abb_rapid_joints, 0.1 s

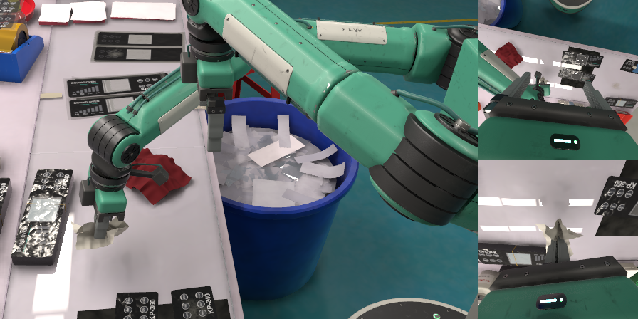R joints 94 11 -109 52 98 -68 28, 807 -90 827, 20 5 -98, -21 98 0, 2. L joints 119 8 -98 70 -62 97 -119, 616 -27 1121, 0 0 -100, 0 100 0, 110. Torso joints 527. Camera 725 739 1679, -16 -76 -63, -99 15 7
T_ROB_R: MoveAbsJ [93.5,11.5,-108.5,52.1,98.3,-67.6,28.3], vmax, fine, tool0;
T_ROB_R: g_MoveTo 2.3;
T_ROB_L: MoveAbsJ [119.3,8.1,-98.0,69.8,-61.7,96.7,-118.7], vmax, fine, tool0;
T_ROB_L: g_MoveTo 110.0;
Set_torso [527.0];

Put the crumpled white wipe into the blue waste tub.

T_ROB_R: MoveAbsJ [95.1,11.4,-109.4,52.2,99.9,-68.2,28.0], vmax, fine, tool0;
T_ROB_R: g_MoveTo 0.7;
T_ROB_L: MoveAbsJ [119.3,8.0,-98.0,69.6,-61.7,96.8,-118.8], vmax, fine, tool0;
Set_torso [525.4];
